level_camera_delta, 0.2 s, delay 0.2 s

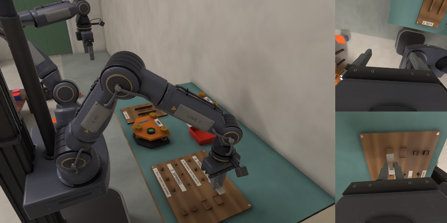R 173 596 495, 0 100 0, -89 0 -46, 18. L -397 387 1139, 0 100 0, 49 0 -87, 110. Base. Camera 663, 1 54 84, 100 -2 0

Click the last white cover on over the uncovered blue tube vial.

R446483573500465500491 L500500500 B500500500
